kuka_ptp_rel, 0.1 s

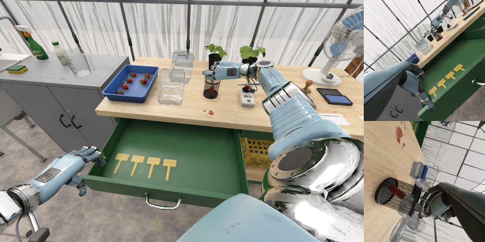R joints 31 63 1 27 -49 64 16, 583 -618 275, 80 -46 -38, 50 87 0, 11, tips 16 74 126, 26 101 127, 7 101 127, -10 65 58, -22 63 51. L joints 48 68 -68 126 -142 29 -145, 437 47 203, 5 -7 -100, -61 79 -9, 80, tips 16 -41 127, 24 -137 127, 6 -137 127, -11 -138 122, -27 -141 106. Torso joints 457. Camera 95 -49 670, 56 -42 -71, -60 -80 0

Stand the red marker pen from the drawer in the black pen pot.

R: GRIP(0.0)
R: SET_thumb({thumb_x -1.0, thumb_y -5.6, thumb_z 2.0})
R: SET_index({index_x 0.9, index_y 4.0, index_z 1.0})
R: SET_middle({middle_x 0.4, middle_y 3.5, middle_z 1.0})
L: GRIP(79.4)
